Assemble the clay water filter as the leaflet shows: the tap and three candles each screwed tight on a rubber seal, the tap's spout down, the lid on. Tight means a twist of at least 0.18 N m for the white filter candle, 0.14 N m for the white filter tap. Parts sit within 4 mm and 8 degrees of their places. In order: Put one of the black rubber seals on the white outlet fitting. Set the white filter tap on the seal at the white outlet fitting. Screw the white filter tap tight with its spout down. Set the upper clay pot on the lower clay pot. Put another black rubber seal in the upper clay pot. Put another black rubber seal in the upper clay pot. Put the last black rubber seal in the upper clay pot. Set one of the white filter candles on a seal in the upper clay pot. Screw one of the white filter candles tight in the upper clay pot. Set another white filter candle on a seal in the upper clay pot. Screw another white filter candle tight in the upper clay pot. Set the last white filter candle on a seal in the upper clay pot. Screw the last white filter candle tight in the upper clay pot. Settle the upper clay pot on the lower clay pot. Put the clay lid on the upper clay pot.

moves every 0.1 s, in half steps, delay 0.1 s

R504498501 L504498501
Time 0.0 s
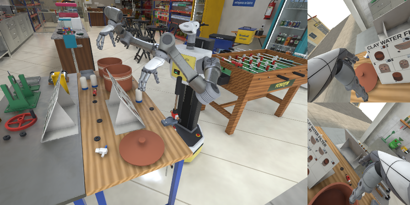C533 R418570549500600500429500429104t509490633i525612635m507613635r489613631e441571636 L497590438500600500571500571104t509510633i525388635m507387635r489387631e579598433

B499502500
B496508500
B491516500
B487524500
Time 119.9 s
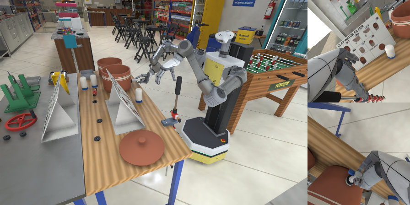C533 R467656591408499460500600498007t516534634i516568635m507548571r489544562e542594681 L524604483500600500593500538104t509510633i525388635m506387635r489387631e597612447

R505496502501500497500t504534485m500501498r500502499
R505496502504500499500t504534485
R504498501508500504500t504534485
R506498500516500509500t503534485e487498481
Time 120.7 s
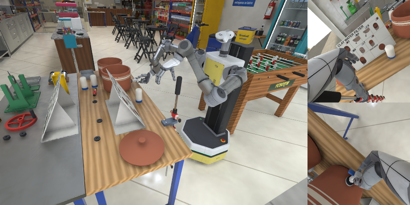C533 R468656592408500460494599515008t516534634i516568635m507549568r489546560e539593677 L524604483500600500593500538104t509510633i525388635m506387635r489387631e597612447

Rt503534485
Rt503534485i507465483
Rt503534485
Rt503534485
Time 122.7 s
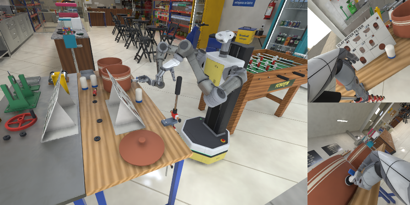C533 R468656591408500460461476589008t516534634i517568635m507549568r489546560e525586618 L524604483500600500593500538104t509510633i525388635m506387635r489387631e597612447

R503498501t502534485
Rt502534485
Rt502534485
Rt502534485
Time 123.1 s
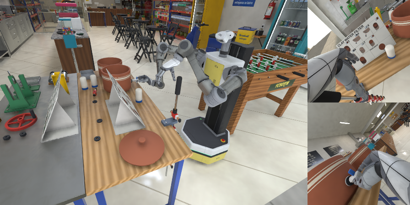C533 R468655591408500461462474589008t516534634i517568635m507549568r489546560e525586616 L524604483500600500593500538104t509510633i525388635m506387635r489387631e597612447

Rt502534485
R500498500t502534485
R497498499t502534485
R497498499t502534485
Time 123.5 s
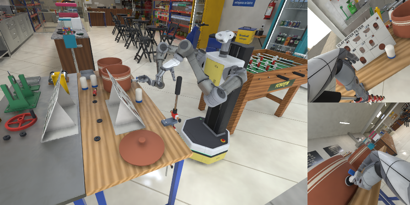C533 R468655591408500461462474589008t516534634i517568635m507549568r489546560e525586616 L524604483500600500593500538104t509510633i525388635m506387635r489387631e597612447

R497498499t502534485
Rt502534485
Rt502534485
Rt502534485
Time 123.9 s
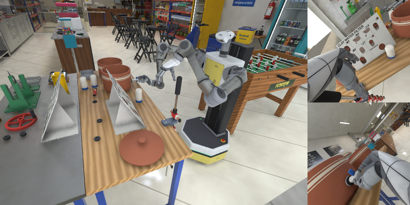C533 R467655591408500461462474589008t516534634i517568635m507549568r489546560e525586616 L524604483500600500593500538104t509510633i525388635m506387635r489387631e597612447

Rt502534485
Rt501534485
Rt501534485
Rt501534485
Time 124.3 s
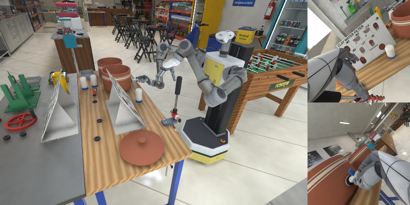C533 R467655591408500461462474589008t516534634i517568635m507549568r489546560e525586616 L524604483500600500593500538104t509510633i525388635m506387635r489387631e597612447

Rt501534485
Rt501534485
R497498499t501534485
Rt501534485
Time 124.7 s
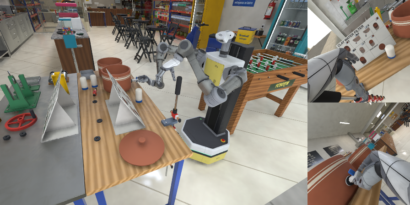C533 R467655591408500461462474589008t516534634i517568635m507549568r489546560e525586616 L524604483500600500593500538104t509510633i525388635m506387635r489387631e597612447

Rt501534485
Rt501534485
Rt501534485
Rt501534485
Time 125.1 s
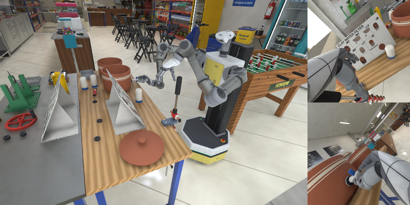C533 R467655591408500461462474589008t516534634i517568635m507549568r489546560e525586616 L524604483500600500593500538104t509510633i525388635m506387635r489387631e597612447

Rt501534485
Rt501534485
Rt501534485
Rt501534485
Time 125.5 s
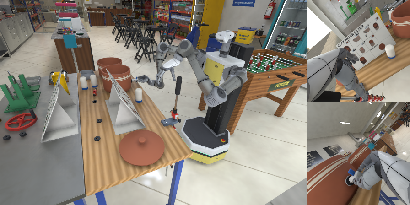C533 R467655591408500461462474589008t516534634i517568635m507549568r489546560e525586616 L524604483500600500593500538104t509510633i525388635m506387635r489387631e597612447

R497498499498500501500t501534485
R497498499485500495500t501534485
R497498499465500485500t501534485
R496498501440500475500t501534485
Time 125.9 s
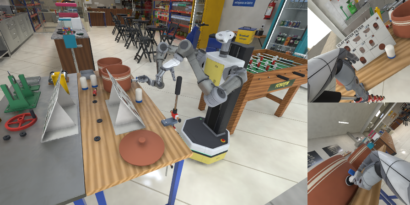C533 R467655591408500461462478590008t516534634i517568635m507549568r489546560e525586618 L524604483500600500593500538104t509510633i525388635m506387635r489387631e597612447

R496498501419498466500t501534485
R496498499409498461500t501534485
R496498499404498458500t500534485e522478613
R496498499404498458500t500534485
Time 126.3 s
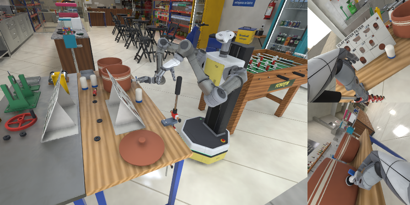C533 R467655591408500461464537586008t516534634i517567635m507549568r489546560e527581636 L525604483500600500593500538104t509510633i525388635m506387635r489387631e597612447

R497498499406498458500t500534485
R497498499404498458500t500534485e541498613
R497498499404498458500t500534485
R497498499404496458500t500534485e546514596
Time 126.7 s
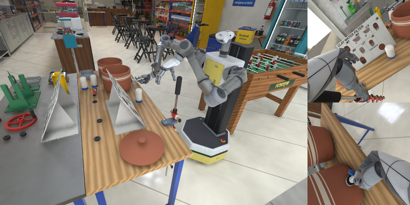C533 R467656591408500462485592537008t516534634i517567635m507549568r489546560e534579661 L524604483500600500593500538104t509510633i525388635m506387635r489387631e597612447

R497498499404496458500t500534485
R497498499404496458500t500534485
R497496499405496460500t500535485
R497496499403498461500t500535485
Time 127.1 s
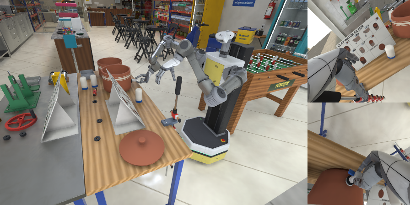C533 R467656591408501462515593466008t516534634i517567635m507549568r489546560e544585680 L524604483500600500593500538104t509510633i525388635m506387635r489387631e597612447

R499498498403498461500t500534485e518564538
R499498498403498461500t500534485
R499496498403498461500t500534485e502574512
R499496498403498461500t500534485
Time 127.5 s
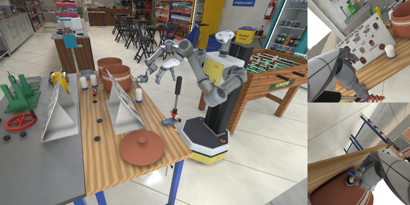C533 R467656591408502461536540416008t516534634i517567635m507549568r489546560e548597690 L524604483500600500593500538104t509510633i525388635m506387635r489387631e597612447

R499496498403498463500t500534485
R499496498403500463500t500534485
R499496498403500463500t500534485
R500496500403502461500t500534485
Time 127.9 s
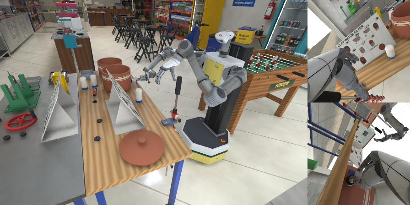C533 R467656591408502460537464414008t516534634i517567635m507549568r489546560e548614689 L524604483500600500593500538104t509510633i525388635m506387635r489387631e597612447

R500496500403502461500t500534485
R500496500403502463500t500534485
R500498500403502463500t500534485
R500496500403502461500t500535485
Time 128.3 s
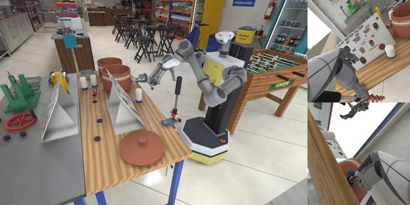C533 R467656591409501459516409462008t516534634i517567635m507549568r489546560e548635685 L524604483500600500593500538104t509510633i525388635m506387635r489387631e597612447

R500496500403502461500t500534485
R500498500403502461500t500534485e518586451
R500498500405502460500t500535485
R501498502405504460500t500535485
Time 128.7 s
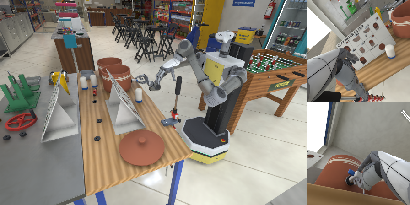C533 R467655591409500459485407532008t516533634i517567635m507549568r489546560e552654676 L524604483500600500593500538104t509510633i525388635m506387635r489387631e597612447

R500498500405504460500t500535485
R499498498405502460500t500535485e545596430
R499498498406502460500t500535485e571620402
R500498500405502460500t500535485e587626366
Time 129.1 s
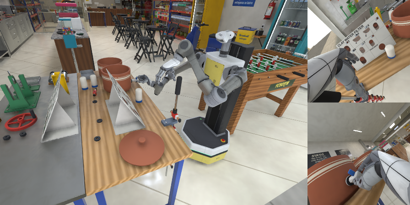C533 R467655591408500460463459584008t516533634i517567635m507549568r489546560e560672665 L524604483500600500593500538104t509510633i525388635m506387635r489387631e597612447

R500498500405502460500t500535485e588608332
R501498502405502460500t500535485e567570322
R501500502407504462500t500535485
R501500502406504460500t500535485e501500387
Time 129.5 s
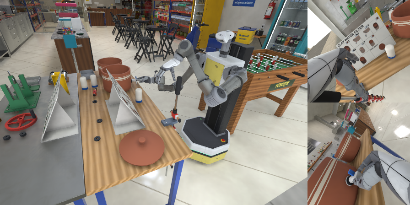C533 R467655591409500459462536585008t516533634i517567635m507549568r489546560e577695633 L524604483500600500593500538104t509510633i525388635m506387635r489387631e597612447

R501498502406502460500t500535485
R501498502406502460500t500535485i506467484e479478414
R501498502406502458500t500536485
R501498502406502458500t500536485
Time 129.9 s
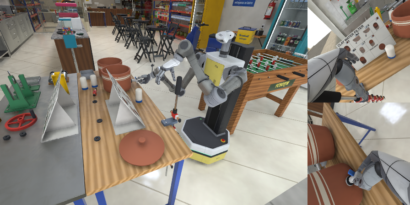C533 R467655591408499460483591538008t516533634i517566635m507549568r489546560e577693612 L524604483500600500593500538104t509510633i525388635m506387635r489387631e597612447

R499496504408502457500t500536485e472446393
R499496504408500459500t500536485e465420368
R499496504409500461500t500535485e456394363
R501498504423502464500t500535484e451388388
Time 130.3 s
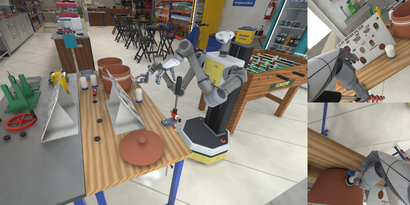C533 R467655591408500460513594469008t516534634i518567635m507549568r489546560e571682588 L524604483500600500593500538104t509510633i525388635m506387635r489387631e597612447

R501498502440502471500t500535484e455398423
R501498502463500481500t500535484e469430456
R501498502486500492500t500535484
Rt500535485
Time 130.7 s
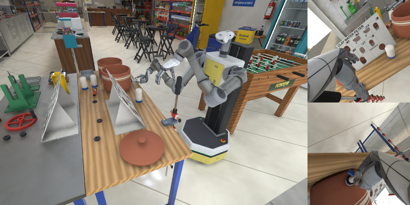C533 R467655591408500460530565431008t516533634i518567635m507549568r489546560e563661570 L524604483500600500593500538104t509510633i525388635m506387635r489387631e597612447

Rt500535485
Rt500535485
Rt500535485
Rt500535485
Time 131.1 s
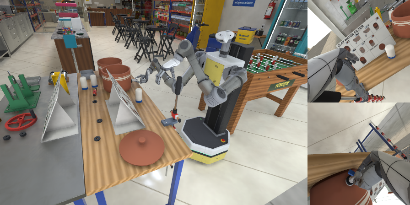C533 R467655591408500460531565430008t516533634i518567635m507549568r489546560e563661570 L524604483500600500593500538104t509510633i525388635m506387635r489387631e597612447

R501500504t500535485
Rt500535485
Rt500535485
Rt500535485
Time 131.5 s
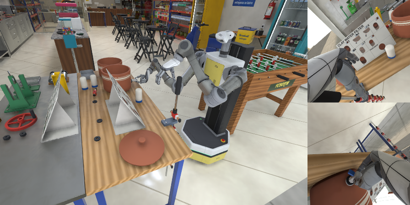C533 R467655591408500460531565430008t516533634i518567635m507549568r489546560e563661570 L524604483500600500593500538104t509510633i525388635m506387635r489387631e597612447

Rt500535485
Rt500533486i505468484
Rt499517495i502484495
Rt500499500i500500501
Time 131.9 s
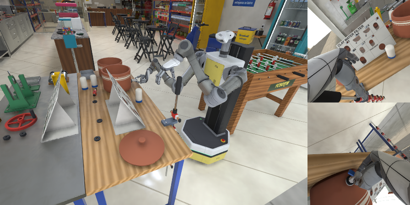C533 R467655591408500460531565430008t516533634i518567635m507549568r489546560e563661570 L524604483500600500593500538104t509510633i525388635m506387635r489387631e597612447

Ri500501500
hold
R499498503t500500499i500500499
Rt500499500i500501500
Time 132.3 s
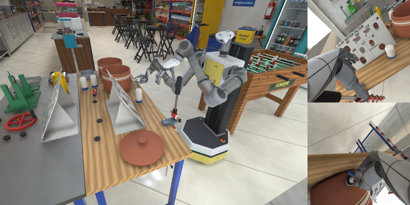C533 R467656591408501460531565430012t515531634i517569636m507549568r489546560e563661570 L524604483500600500593500538104t509510633i525388635m506387635r489387631e597612447

Rt499495500i500504500m500500501r500499501
Rt499492500i500509499m500499506r500498505
Rt498491500i499511499r500497507
Rt499494500i499506500m500500506r500498507
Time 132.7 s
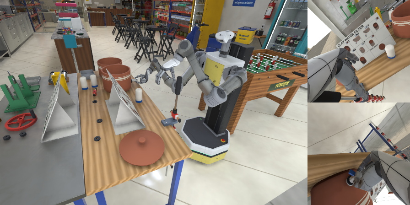C533 R466656591408501460531565430017t515527634i517573635m507548570r489545562e562661570 L524604483500600500593500538104t509510633i525388635m506387635r489387631e597612447

Rm499500506r500499506
Rm499499506
hold
Rm500500502r500500501
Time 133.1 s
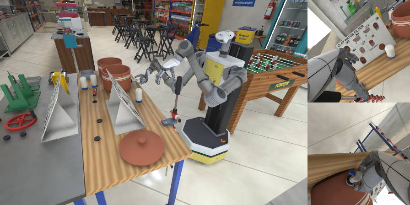C533 R466656591408500460531565430026t514521634i516580635m507547578r489543570e562661570 L524604483500600500593500538104t509510633i525388635m506387635r489387631e597612447

hold
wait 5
R503498501503500501500
R503498501510500505500e507512506
R503498501521500510500e516530513
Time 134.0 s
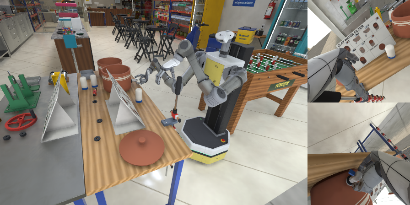C533 R466655591408500460530566432026t514521634i516580635m507547580r489543571e562661570 L524604483500600500593500538104t509510633i525388635m506387635r489387631e597612447

R503500501521500510500
R503500501510500505500
hold
R501498502
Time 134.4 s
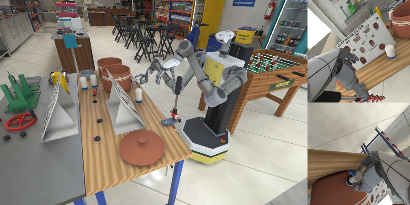C533 R467656591408501460527575439026t514521634i516580635m507547580r489543571e565665572 L524604483500600500593500538104t509510633i525388635m506387635r489387631e597612447

hold
hold
B495500500
B482499500
B470499499
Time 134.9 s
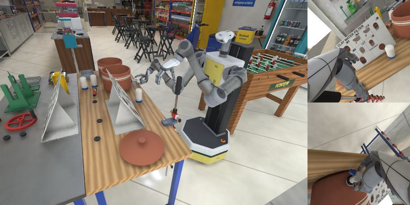C533 R467656591408501460527575439026t514521634i516580635m507547580r489543571e565665572 L524604483500600500593500538104t509510633i525388635m506387635r489387631e598612448

B466499499
B473500500
B487500501
hold
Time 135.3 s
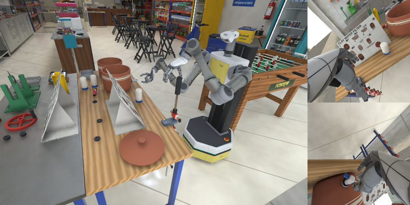C533 R480654597408500460526575439026t514521634i516580635m507547580r489543571e577665577 L538603489499600500593501537104t509510633i525388635m506387635r489387631e609612453

hold
hold
hold
hold
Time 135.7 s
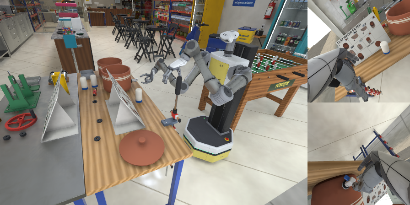C533 R479656597408501460527575439026t514521634i516580635m507547580r489543571e577665577 L536605488501600500593499538104t509510633i525388635m506387635r489387631e610612453

hold
hold
hold
hold
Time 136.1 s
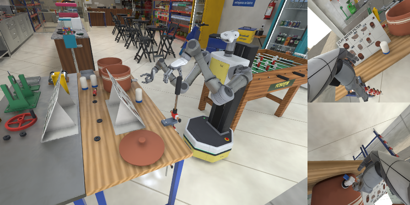C533 R479656597408501460527575439026t514521634i516580635m507547580r489543571e578665577 L537604488500600500593500538104t509510633i525388635m506387635r489387631e610612453

R497498499510500505500e505516513
R490498495523500511500e511534526
R482498492536500517500e514546539
R478498491545500520500e517552551
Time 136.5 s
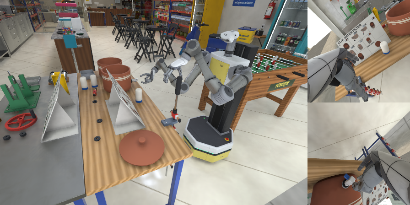C533 R478656596408501460524581446026t514521634i516580635m507547580r489543571e579668580 L537604488500600500593500538104t509510633i525388635m506387635r489387631e610612453

R477498489549500523500e514552561
R477498489549500525500e513552570
R482496492559502527500e509558595
R490498495572500533500e509554607
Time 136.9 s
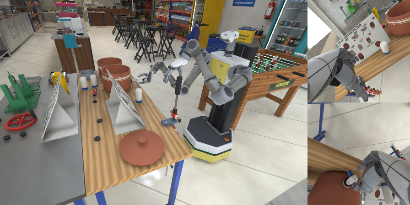C533 R473655594408501460510597479026t514521634i516580635m507547580r489543571e581679593 L537604488500600500593500538104t509510633i525388635m506387635r489387631e610612453

R497500499585498539500e517544592
R500498500594498542500
R502498499599500543500e520530573
R503498501599500545500
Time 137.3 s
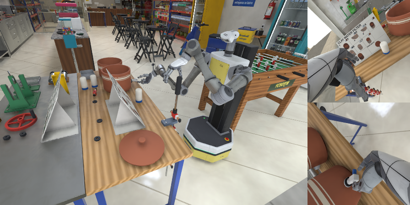C533 R471655593408501460484590540026t514521634i516580635m507547580r489543571e584689612 L537604488500600500593500538104t509510633i525388635m506387635r489387631e610612453

R501498502597500545500e511516588
R501496502597500545500
R503498501599498545500
R503498501599498543500
